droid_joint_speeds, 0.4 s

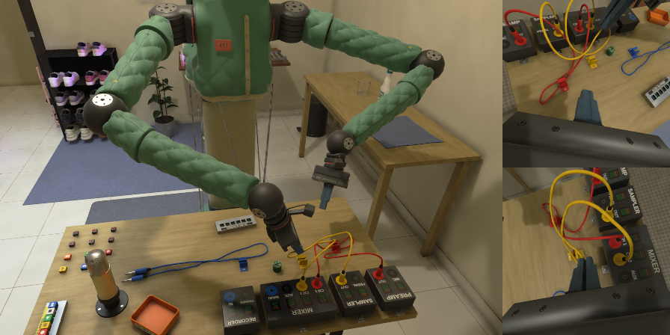R joints 76 22 -96 79 -84 53 -38, 865 85 110, 1 47 -88, 100 -2 0, 3. L joints 70 60 -98 120 -142 41 46, 711 211 118, 53 -37 -77, -57 -82 0, 0. Torso joints 776. Base. Camera 1482 -157 817, -82 14 -56, 17 99 1

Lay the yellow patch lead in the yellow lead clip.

[-0.08, -0.05, -0.01, -0.13, -0.02, -0.04, -0.09, 1.00, 0.00, 0.00, 0.00, 0.00, 0.00, 0.00, 0.00, 1.00, 0.000, 0.000, 0.000, 0.000]
